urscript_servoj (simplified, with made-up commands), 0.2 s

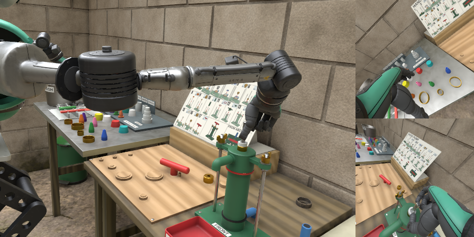R joints 97 65 -85 48 124 -82 -45, 543 -484 259, -16 24 -96, 84 54 0, 18, tips 17 24 106, 17 70 108, 6 44 74, -10 40 64, -21 39 59. L joints -9 55 34 138 60 -91 24, 384 348 241, 0 0 -100, -100 0 0, 96, tips 15 12 123, 21 -106 124, 4 -106 125, -12 -107 122, -28 -104 102. Torso joints 259. Camera -24 -956 501, 58 77 -27, 81 -59 6
right: servoj([1.6975, 1.1427, -1.4821, 0.8427, 2.1696, -1.4240, -0.7938])
right: rq_move(207)
right: set_thumb([0.017, 0.024, 0.106])
right: set_index([0.017, 0.070, 0.108])
right: set_middle([0.006, 0.044, 0.074])
right: set_ring([-0.010, 0.040, 0.064])
right: set_little([-0.021, 0.039, 0.059])
left: servoj([-0.1594, 0.9685, 0.6017, 2.4105, 1.0420, -1.5841, 0.4113])
left: rq_move(0)
left: set_thumb([0.015, 0.012, 0.123])
left: set_index([0.021, -0.106, 0.124])
left: set_middle([0.004, -0.106, 0.125])
left: set_ring([-0.012, -0.107, 0.122])
left: set_little([-0.028, -0.104, 0.102])
set_torso([0.259])

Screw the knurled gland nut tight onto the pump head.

right: servoj([1.7444, 1.1353, -1.4665, 0.8395, 2.1340, -1.4612, -0.7636])
right: rq_move(208)
right: set_ring([-0.010, 0.040, 0.066])
left: servoj([-0.1609, 0.9684, 0.5979, 2.4093, 1.0386, -1.5810, 0.4113])
set_torso([0.261])
